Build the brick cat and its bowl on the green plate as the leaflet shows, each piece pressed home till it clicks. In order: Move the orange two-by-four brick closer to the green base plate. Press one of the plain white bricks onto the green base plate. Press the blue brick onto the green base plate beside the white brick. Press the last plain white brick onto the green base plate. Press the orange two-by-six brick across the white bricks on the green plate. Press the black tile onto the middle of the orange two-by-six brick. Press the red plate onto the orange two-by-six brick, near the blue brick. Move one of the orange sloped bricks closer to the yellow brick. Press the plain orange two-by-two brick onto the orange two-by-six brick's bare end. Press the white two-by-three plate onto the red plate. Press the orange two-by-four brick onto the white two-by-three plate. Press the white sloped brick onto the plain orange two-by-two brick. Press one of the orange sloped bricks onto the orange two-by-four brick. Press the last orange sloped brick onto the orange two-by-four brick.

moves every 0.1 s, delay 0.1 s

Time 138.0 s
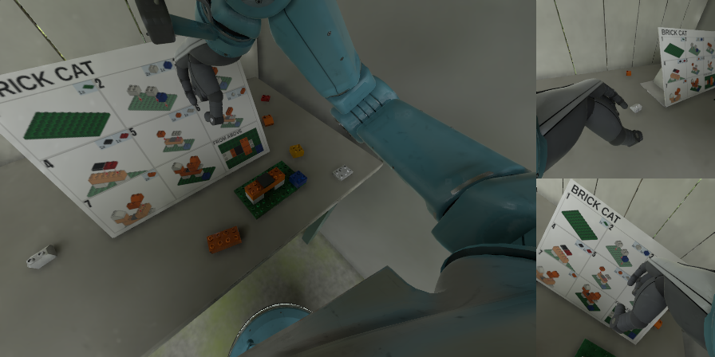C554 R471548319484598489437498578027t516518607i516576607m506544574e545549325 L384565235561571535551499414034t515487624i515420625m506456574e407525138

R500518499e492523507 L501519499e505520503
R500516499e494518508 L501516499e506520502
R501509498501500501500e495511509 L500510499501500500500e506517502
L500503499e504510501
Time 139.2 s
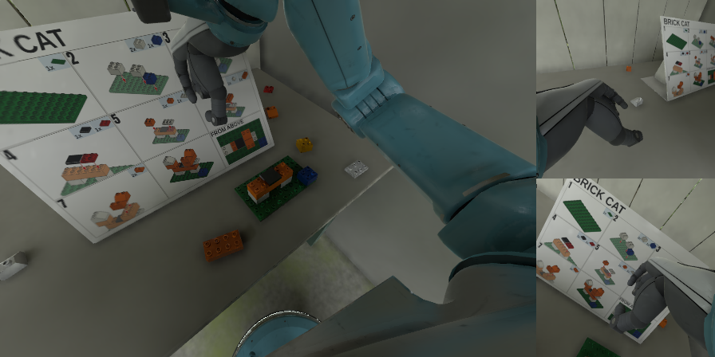C554 R474542313483598490438497578027t516518607i516576607m506544574e544547325 L387562229561571535551499414034t515487624i515420625m506456574e413525134

R501469506500504500500e509458503
R503461513499505500500e513450500
R504456520499506500500e518448497
R506456528500507501500e520450493
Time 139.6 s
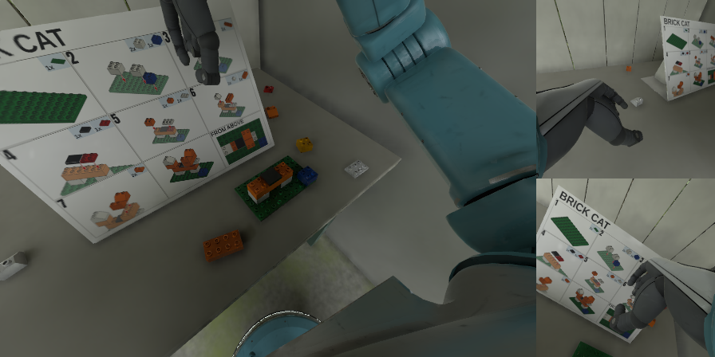C554 R475528317483598491443498582027t516518607i516576607m506544574e548529326 L387561229561571535551499414034t515487624i515420625m506456574e413525134

R508461535500507501500e521457491
R511468542500508501500e518470492
R512475547500509501500e510481494
R513483550500510500500
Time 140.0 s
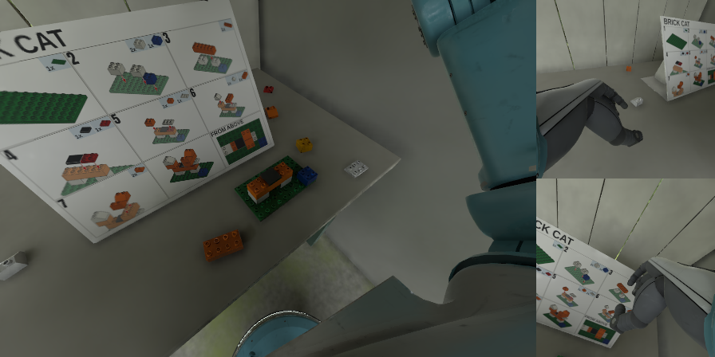C554 R478512333481598492452498588027t516518607i516576607m506544574e556511323 L387562229561571535551499414034t515487624i515420625m506456574e413525134

R514491552500510500500
R515500552500509500500
R515506552501509500500
R515512552501509501500
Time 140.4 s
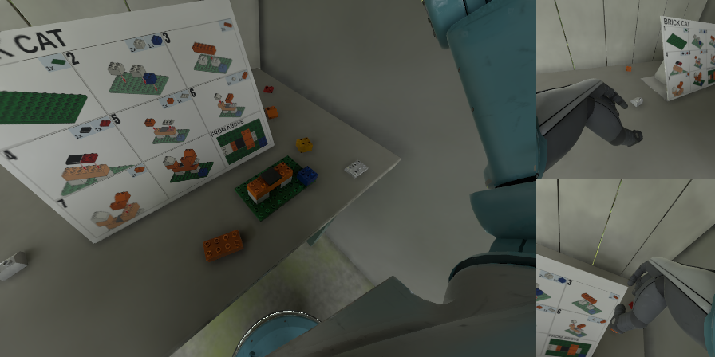C554 R485509355480598494465499594027t516518607i516576607m506544574e557509322 L387562229561571535551499414034t515487624i515420625m506456574e413525134

R515517550500509501500
R515522548500510500500
R514526546500510500500
R513531543500509500500
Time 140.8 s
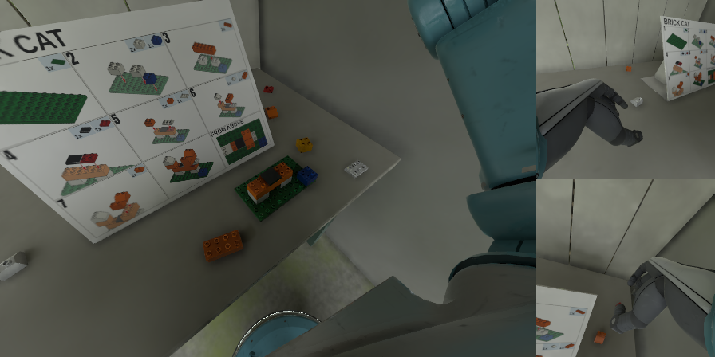C554 R491516377479598496478499598027t516518607i516576607m506544574e557512323 L387562229561571535551499414034t515487624i515420625m506456574e413525134

R513535541501509500500
R512539537501509500500
R511542533500509500500
R509545529500510500500
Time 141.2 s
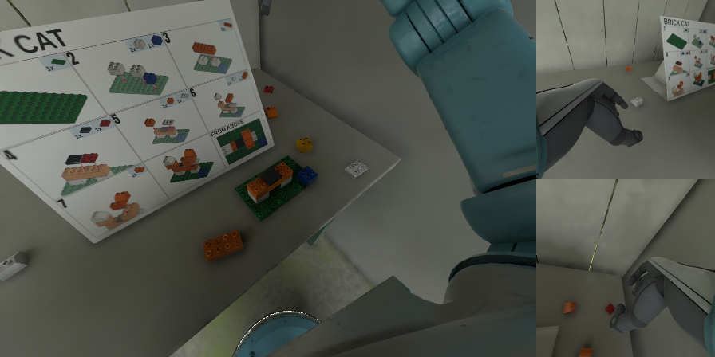C554 R496532394479598499491499600027t516518607i516576607m506544574e556518325 L387562229561571535551499414034t515487624i515420625m506456574e413525134

R508548525500509500500
R507550521500508500500
R506551516500508501500
R504551511500507501500
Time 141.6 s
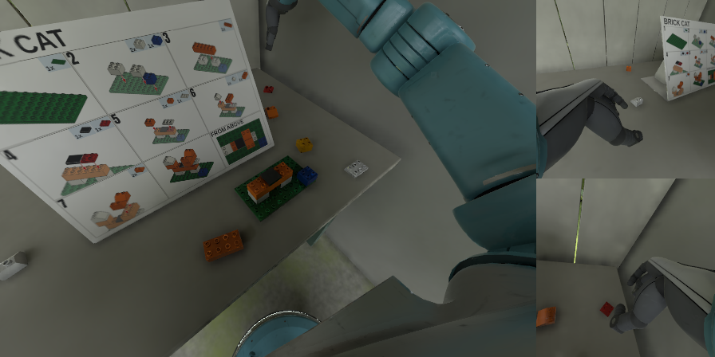C554 R500553404478598501504500600027t516518607i516576607m506544574e555528326 L387562229561571535551499414034t515487624i515420625m506456574e413525134

R502548507500506500500e504521501
R501542504500505500500e503517500
R501536502500505500500
R501530501
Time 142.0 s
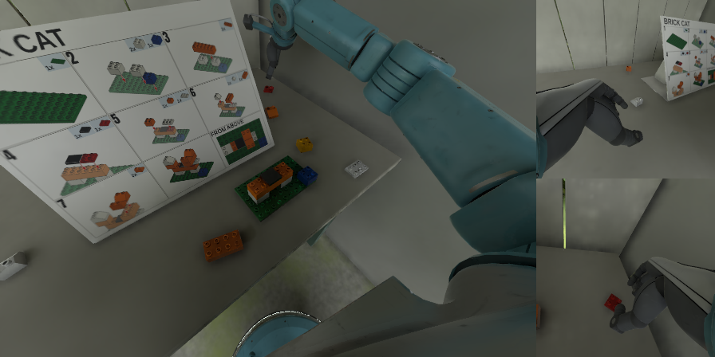C554 R501572407478598502513500599027t516518607i516576607m506544574e556537327 L387562229561571535551499414034t515487624i515420625m506456574e413525134

R499525500500502500500
R500518500500502500500
R500512500
R500506500
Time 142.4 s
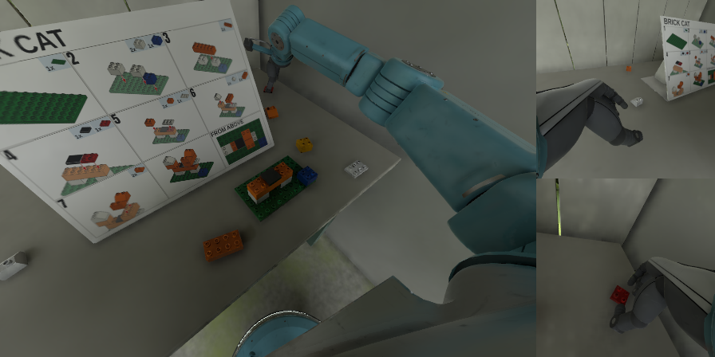C554 R501582407478598503517500599027t516518607i516576607m506544574e556543326 L387562229561571535551499414034t515487624i515420625m506456574e413525134

hold
hold
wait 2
R499501502
R498504503
